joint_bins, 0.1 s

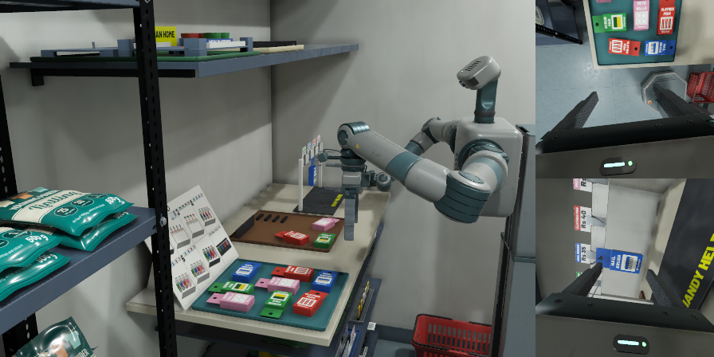R joints 68 81 -112 110 -57 -56 49, 637 -543 138, 100 -9 2, 2 -1 -100, 104. L joints 102 79 -83 120 102 -105 43, 443 459 268, 0 0 -100, 0 -100 0, 128. Torso joints 748. Base. Camera 333 1854 788, 23 -94 -26, -97 -24 -2

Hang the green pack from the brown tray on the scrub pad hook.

133 125 123 141 142 122 112 204 128 128 128 128 128 128 128 255 128 128 128 128
